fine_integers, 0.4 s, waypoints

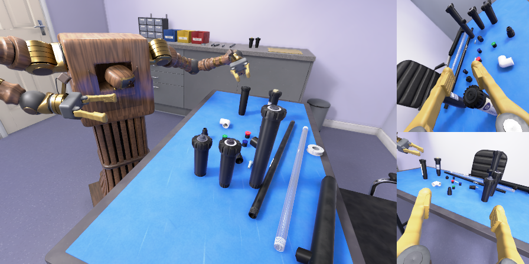R 369 -81 165, 46 89 -7, 87 -46 -17, 100. L 347 516 196, 82 -51 -25, -57 -70 -44, 30. Camera 999 -163 418, -71 49 -50, 54 84 4
36889,-8141,16474,-16548,-8192,-13899,10000,34657,51596,19575,21298,-11930,18912,3036

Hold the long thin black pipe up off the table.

36915,-8107,16419,-16545,-8195,-13894,10000,47737,47197,14956,25674,-14544,13275,3036
